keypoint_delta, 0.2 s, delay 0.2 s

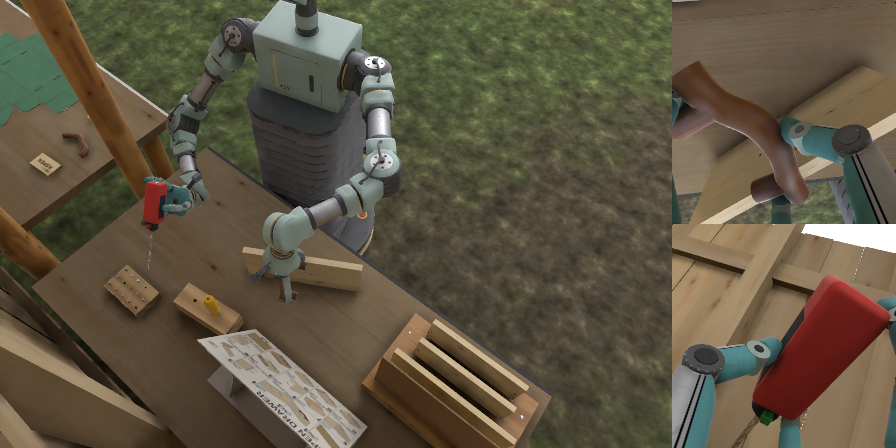R -447 1084 704, -11 -71 -69, -98 -5 21, 82, tips 0 -10 144, 64 43 147, -49 36 151. L -127 1183 550, -11 99 -1, -97 -10 23, 85, tips 0 3 143, 60 -40 147, -65 -41 147. Base. Camera 2141, 2 86 52, 100 -2 0

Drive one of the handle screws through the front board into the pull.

R517525524583483605618437556t500533473i473474505m521474499 L506515468515500443483500548t500473478i470523502m529523504 B500500500
